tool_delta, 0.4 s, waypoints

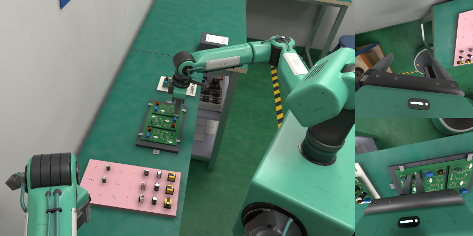R 96 867 1060, 0 100 0, -13 0 -99, 11. L -160 691 386, 0 100 0, 49 0 87, 110. Camera 915, 7 65 76, 99 -11 0

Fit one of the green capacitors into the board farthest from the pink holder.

R500500507500500500489 L500500500
